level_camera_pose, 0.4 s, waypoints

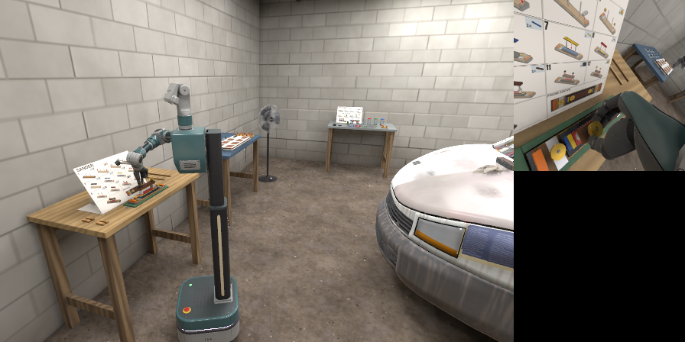R -746 655 1635, 0 100 0, -21 0 98, 19, tips 15 29 124, 23 64 125, 6 63 125, -10 42 56, -22 42 51. Base. Camera 768, 0 33 94, 100 0 0
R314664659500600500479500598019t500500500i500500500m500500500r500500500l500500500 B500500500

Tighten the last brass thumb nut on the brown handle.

R314664659501600500474500597022t500499500i500501500m500501500r500499500l501499501
